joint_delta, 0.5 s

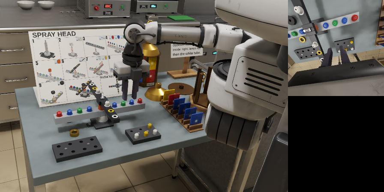R joints 77 101 -86 117 -79 88 62, 650 -128 142, 0 1 -100, -37 -93 -1, 25. Torso joints 640. Base. Camera 76 507 590, 56 -69 -46, -75 -66 9

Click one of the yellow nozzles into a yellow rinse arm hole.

R615458422642410443517501 B500500500
